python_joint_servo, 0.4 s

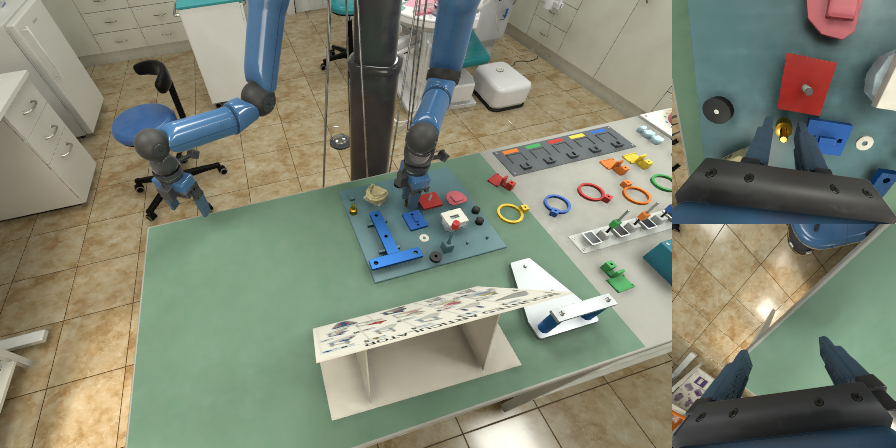R joints 24 15 88 0 -103 -24, 492 -397 66, 0 0 -100, 0 100 0, 94. L joints -4 -26 123 0 -97 -54, 272 202 32, 0 0 -100, 85 53 0, 31. Torso joints 770. Base. Camera 957 211 761, -58 -21 -79, -29 96 -4
right.servo_j([0.414, 0.269, 1.529, 0.000, -1.799, -0.414])
right.gripper.move(0.094)
left.servo_j([-0.070, -0.456, 2.153, -0.001, -1.701, -0.939])
left.gripper.move(0.031)
torso.move(0.770)
base.move(0.000, 0.000, 0.000)

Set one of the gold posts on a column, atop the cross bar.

left.servo_j([-0.073, -0.459, 2.129, -0.001, -1.673, -0.937])
